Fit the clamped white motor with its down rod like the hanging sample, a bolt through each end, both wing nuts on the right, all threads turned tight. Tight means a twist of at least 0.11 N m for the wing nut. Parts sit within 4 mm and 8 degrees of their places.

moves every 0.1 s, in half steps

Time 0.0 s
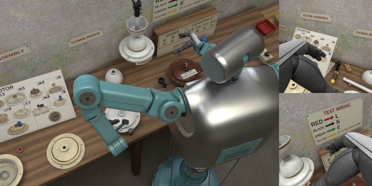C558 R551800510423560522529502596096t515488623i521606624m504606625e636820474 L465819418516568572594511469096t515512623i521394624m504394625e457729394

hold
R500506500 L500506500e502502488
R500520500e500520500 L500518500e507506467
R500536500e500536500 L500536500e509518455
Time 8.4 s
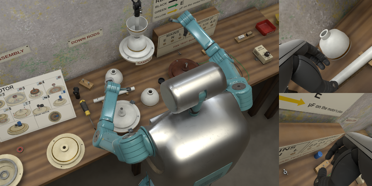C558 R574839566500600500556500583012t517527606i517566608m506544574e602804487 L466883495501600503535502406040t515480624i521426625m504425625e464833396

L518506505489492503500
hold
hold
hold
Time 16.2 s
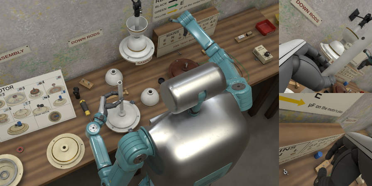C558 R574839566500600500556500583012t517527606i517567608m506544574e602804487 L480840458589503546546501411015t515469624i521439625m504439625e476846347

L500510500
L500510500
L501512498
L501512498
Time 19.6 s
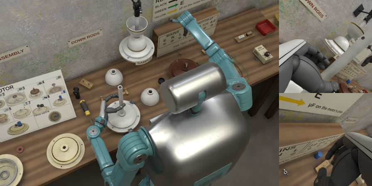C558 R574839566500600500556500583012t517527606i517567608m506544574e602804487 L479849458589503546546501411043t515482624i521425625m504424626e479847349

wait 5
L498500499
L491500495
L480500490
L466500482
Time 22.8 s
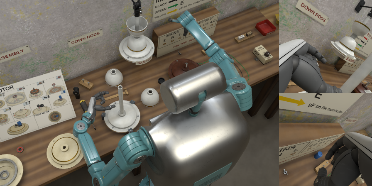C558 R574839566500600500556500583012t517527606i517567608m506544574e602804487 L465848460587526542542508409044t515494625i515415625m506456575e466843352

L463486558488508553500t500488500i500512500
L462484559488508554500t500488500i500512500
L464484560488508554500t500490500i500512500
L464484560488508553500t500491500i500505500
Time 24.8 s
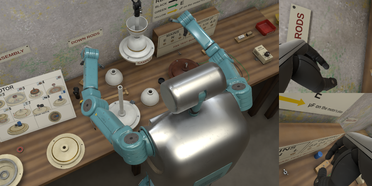C558 R574839566500600500556500583012t517527606i517567608m506544574e602804487 L427840516451587504493500400014t515474625i515433625m506456575e455800419

L498502504500500504500
hold
hold
L500500500
R500504500 L500504500
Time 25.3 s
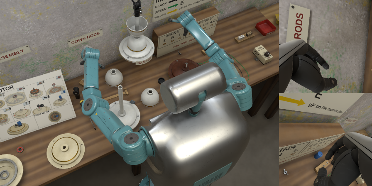C558 R574839566500600500556500583012t517527606i517567608m506544574e602804487 L427841516450587504493500400014t515474625i515433625m506456575e456800419

R500514500e494520499 L500512500e502518501
R500528500e490540497 L500528500e502538501
R500542500e490554497 L500542500e501552503
R499550502e490558497 L499550502e502556501
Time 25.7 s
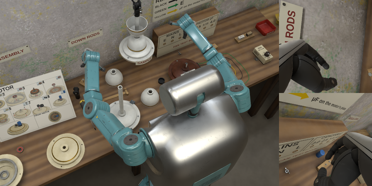C558 R574846566500600500556500583013t517527606i517567608m506544574e601811486 L427847516450587504493500400014t515474625i515433625m506456575e456807420

R497550501e490558497 L500552500e499556502
R500548500e494556499 L500548500e499554502
R502540501e495552502 L500540500e496550503
R500540500e495550502 L502540501e496550503
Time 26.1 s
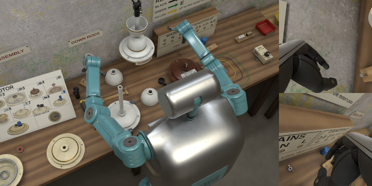C558 R574856566500600500556500583013t517527606i517567608m506544574e599823486 L427857516450587504493500400014t515474625i515433625m506456575e456818420

R500538500e496550503 L500538500e495550502
R498540499e496550503 L498542499498500499500e495552502
R500542500e496552503 L500542500e495552502
R500542500e495554502 L500542500e495554502
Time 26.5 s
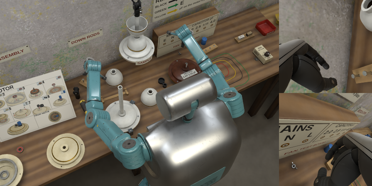C558 R574865566500600500556500583013t517527606i517567608m506544574e599834486 L427866516451587503493499400014t515474625i515433625m506456575e455829420

R500542500e495554502 L500540500e496556500
R500540500e494554503 L500540500e495556502
R500542500e492556503 L499542502e495556502
R500540500e490558502 L500542500e495558502
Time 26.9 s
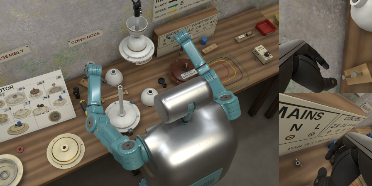C558 R573874566500600500556500583013t517527606i517567608m506544574e597846486 L427875516451587503493499400014t515474625i515433625m506456575e454841420

R500532500e489556503 L500532500502500501500e493556501
R501520498e489544503 L500518500e495544502
R501506498e489522499 Le499522502
L501498498
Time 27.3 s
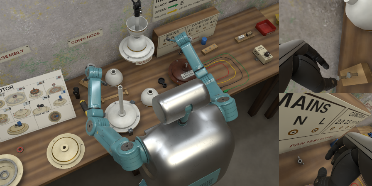C558 R574877566500600500556500583013t517527606i517567608m506544574e595855487 L427878516450587504493500400014t515474625i515433625m506456575e453850421

L501498498
hold
hold
R501504503 L500504500
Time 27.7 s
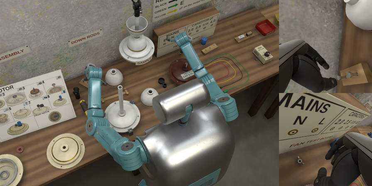C558 R574877566500600500556500583013t517527606i517567608m506544574e595855487 L427878516450587504493500400014t515474625i515433625m506456575e453849421

R505508512504502505500 L496510500
R510516523509506509500 L490520502500498500500
R512538533511510513500 L482532504
R507558538511514514500 L478538504500496500500
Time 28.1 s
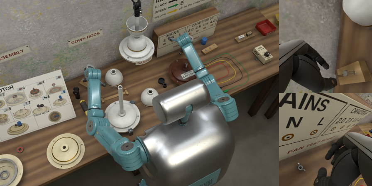C558 R575882572493600506560499580013t517527606i517567608m506544574e596855486 L424883517450587503494500400014t515474625i515433625m506456575e453850421

R492574529507512513500 L480534503
R477576518504508509500 L486526502t500496500i500502500
R474560507 L493514501t500494500i500504500
R477538501501500498500 Lt500494500i500504500
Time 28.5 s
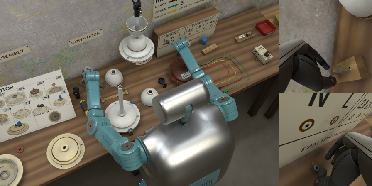C558 R571896575488599509564501577013t517527606i517567608m506544574e592856485 L422887517450587503495500400009t515470625i515435625m506456575e454850421

R487518500 L500500500t500495500i500505500
Lt500495500i500505500
Lt500495500i500505500
Lt500495500i501505500
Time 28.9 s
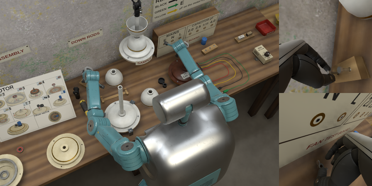C558 R570897575490599509564500577013t517527606i517567608m506544574e590856485 L422887517450587503495500400001t515464625i516440626m506456575e454850421

Lt500495500i501505500
Lt500496499i500504499m500500499
Lt501491496i501509496m500500497
Lt501486494i502514494
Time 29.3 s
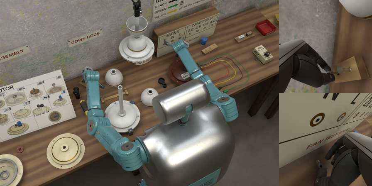C558 R570897575490599509564500577013t517527606i517567608m506544574e590856485 L422887517450587503495500400000t515463624i516442625m506456573e454850421

Lm500500497
Lt501486495m500500497
L500496500t502486495m500500497
L500492500m500500497
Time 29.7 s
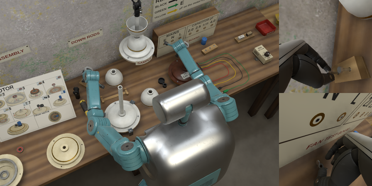C558 R570897575490599509564500577013t517527606i517567608m506544574e590856485 L422887517450587503495500400000t515463624i516442625m506456569e454850421

L500482500m500500497
L500472500
L500458500m500500497
L500452500
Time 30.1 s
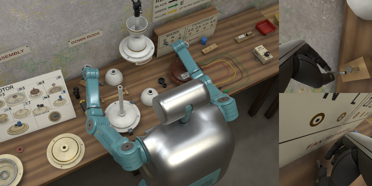C558 R570897575490599509564500577013t517527606i517567608m506544574e590856485 L422880517450587503495500400000t515463624i516442625m506456566e453848422

L500458500
L500470500m500500497
L500486500
hold
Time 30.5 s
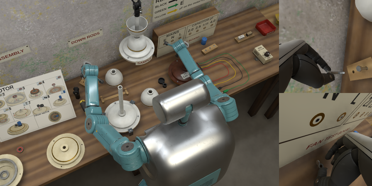C558 R570897575490599509564500577013t517527606i517567608m506544574e590856485 L422875517450587503495500400000t515463624i516442625m507455563e452846422

hold
hold
R500504500
R498508499
R498512499
